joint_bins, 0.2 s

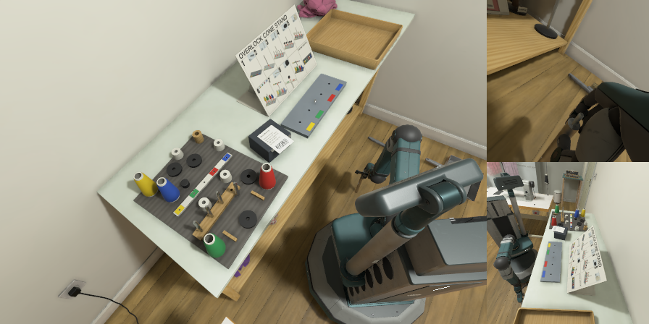R joints 20 70 112 -41 19, 522 -137 215, 12 17 -98, 82 -57 0, 4, tips 18 32 106, 18 60 108, 6 44 67. Torso joints 207. Base. Camera -231 465 1636, 55 7 -83, -5 -99 -11

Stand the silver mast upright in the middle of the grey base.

129 127 131 126 129 0 128 128 128 128 126 128 128 129 126 128 128 128 128
